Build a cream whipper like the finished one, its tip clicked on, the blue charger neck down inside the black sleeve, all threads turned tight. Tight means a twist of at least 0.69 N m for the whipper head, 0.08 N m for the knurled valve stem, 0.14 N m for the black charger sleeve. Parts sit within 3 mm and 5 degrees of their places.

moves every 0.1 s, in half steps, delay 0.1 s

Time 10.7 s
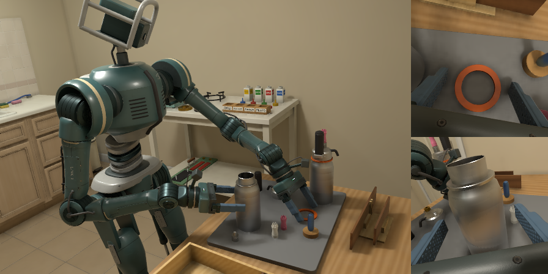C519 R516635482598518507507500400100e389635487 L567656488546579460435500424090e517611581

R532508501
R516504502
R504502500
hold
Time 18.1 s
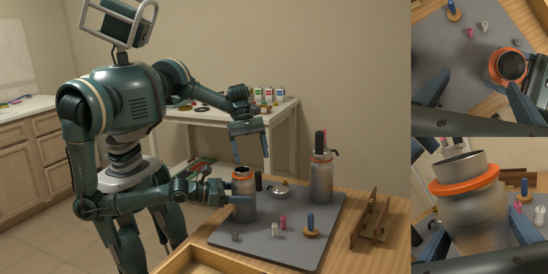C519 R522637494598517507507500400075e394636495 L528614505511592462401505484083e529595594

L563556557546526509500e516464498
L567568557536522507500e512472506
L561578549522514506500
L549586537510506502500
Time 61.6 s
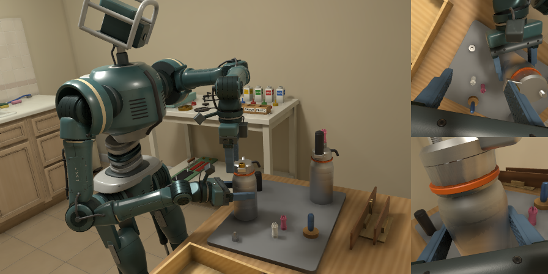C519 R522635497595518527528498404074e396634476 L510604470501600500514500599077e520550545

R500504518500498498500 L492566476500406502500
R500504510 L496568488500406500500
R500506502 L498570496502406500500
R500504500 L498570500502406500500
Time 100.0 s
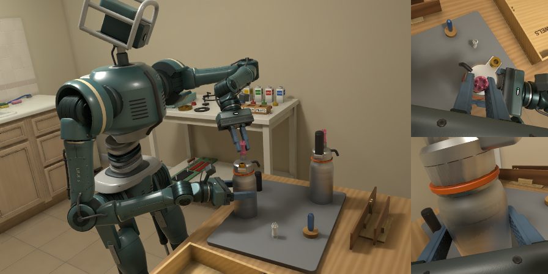C519 R522637501594517529529500404074e397634477 L520604503518579442404500471017e538557605

R500502500
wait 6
L500500500500500500519
hold
hold
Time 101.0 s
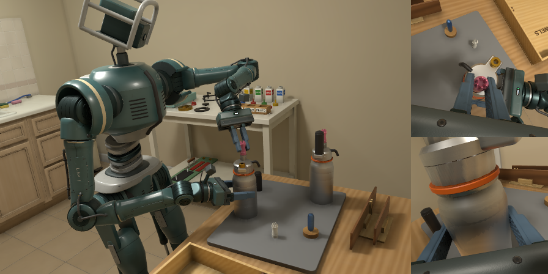C519 R522637501594517529529500404074e397634477 L520605503518579442404500471017e538557605

hold
hold
L498488504
L494470512
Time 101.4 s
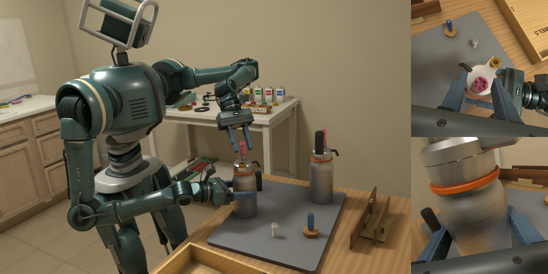C519 R522637501594517529529500404074e397634477 L520604503518579442404500471036e537557605

L502458494498498500500
L517454460498496500500
L533472427500494500500
L546500409500492500500
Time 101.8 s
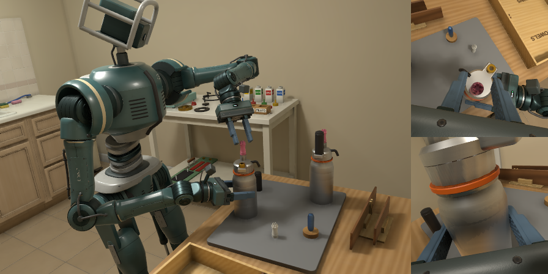C519 R522637501594517529529500404074e397634477 L521596500518579441405500470036e538553603

L558530411500490500500e501508424
L569552425500488500500
L577570443498488498500
L579584461498490498500
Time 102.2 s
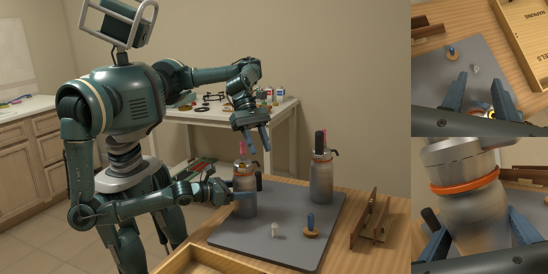C519 R522637501594517529529500404074e397634477 L533601481523579443407500463036e538555586

L579590471498490500500
L578594475498488500500
L568592475498490498500
L554586475498492498500
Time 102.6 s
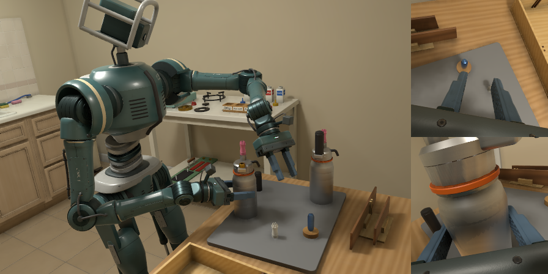C519 R522637501594517529529500404074e397634477 L550620474527579444410500456036e537566579

L538572479498494498500
L522554484
L510532490500498498500e492512482
Le498500492
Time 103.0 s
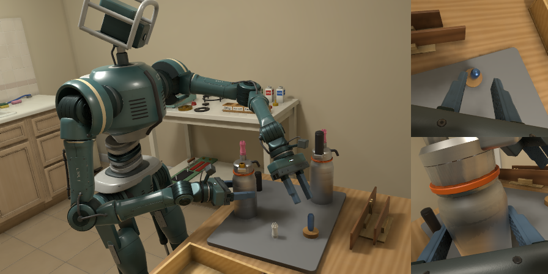C519 R522637501594517529529500404074e397634477 L558634469530578445412500452036e533575572

hold
hold
L502504500
L506520498
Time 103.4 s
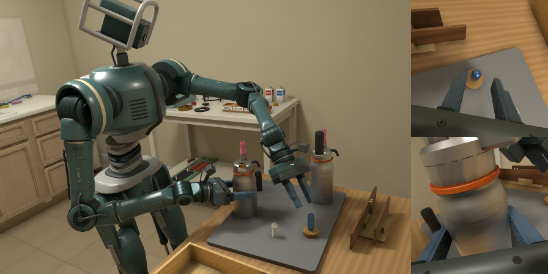C519 R522637501594517529529500404074e397634477 L559636468531578445412500452036e533575571

L510536494
L512546488
L512548484
L510542486
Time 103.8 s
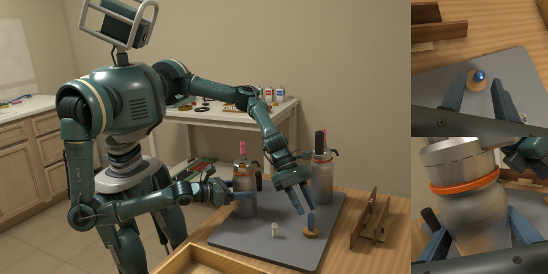C519 R522637501594517529529500404074e397634477 L561643467530578445412500452036e531578568

L508530490
L504514494
hold
hold
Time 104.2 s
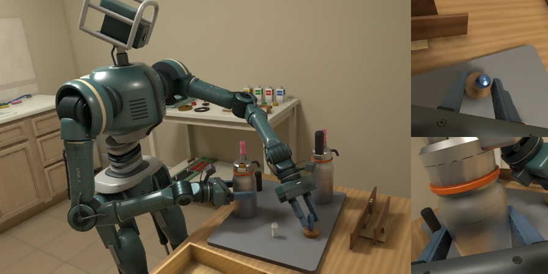C519 R522637501594517529529500404074e397634477 L562649464530578445412500452036e528582564

L500500500
hold
L498498498
L498496496500500502500
L498496496
hold
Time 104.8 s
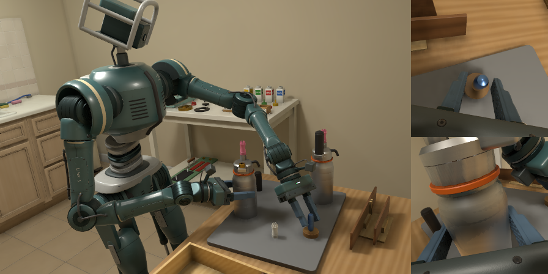C519 R522637501594517529529500404074e397634477 L562649464530578445412500452036e528582563

hold
L500500500500500500464
hold
hold
